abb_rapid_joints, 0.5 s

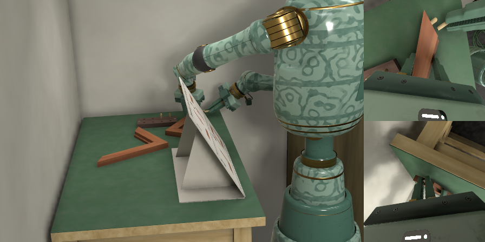R joints 6 11 -24 100 16 -53 -22, 504 -117 27, 76 24 -60, -63 52 -58, 6. L joints 71 -1 -97 43 109 -69 154, 537 -23 22, 1 -26 -97, -100 -5 0, 44. Torso joints 428. Base. Camera -630 1816 765, 52 -79 -33, -84 -54 -5
T_ROB_R: MoveAbsJ [6.1,10.6,-24.2,99.9,16.1,-53.0,-21.5], vmax, fine, tool0;
T_ROB_R: g_MoveTo 6.5;
T_ROB_L: MoveAbsJ [71.4,-1.1,-96.9,42.5,109.1,-68.8,153.7], vmax, fine, tool0;
T_ROB_L: g_MoveTo 44.4;
Set_torso [428.2];
Set_base [0.0,0.0,0.0];

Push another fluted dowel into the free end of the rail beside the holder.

T_ROB_R: MoveAbsJ [7.3,9.6,-24.5,98.4,15.6,-52.9,-21.5], vmax, fine, tool0;
T_ROB_R: g_MoveTo 0.0;
T_ROB_L: MoveAbsJ [71.5,-1.1,-97.0,42.5,109.1,-69.0,153.9], vmax, fine, tool0;
T_ROB_L: g_MoveTo 34.4;
